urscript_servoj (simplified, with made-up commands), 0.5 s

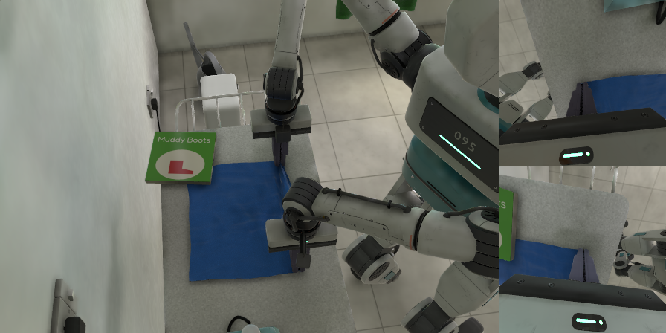R joints -20 131 10 129 -66 56 -18, 337 -313 894, 0 0 -100, -88 48 0, 2. L joints 112 -7 -117 69 123 -73 126, 472 -70 894, 0 0 -100, 88 -48 0, 2. Torso joints 300. Camera 804 280 1914, -32 -49 -81, -82 58 -3
right: servoj([-0.3470, 2.2862, 0.1753, 2.2580, -1.1469, 0.9825, -0.3164])
right: rq_move(251)
left: servoj([1.9579, -0.1245, -2.0481, 1.1976, 2.1494, -1.2705, 2.2016])
left: rq_move(250)
set_torso([0.300])

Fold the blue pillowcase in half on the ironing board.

right: servoj([-0.2506, 2.2796, 0.2021, 2.2357, -1.0561, 1.0879, -0.3650])
right: rq_move(255)
left: servoj([2.0175, -0.1213, -2.0203, 1.1765, 2.1941, -1.3308, 2.1813])
left: rq_move(246)
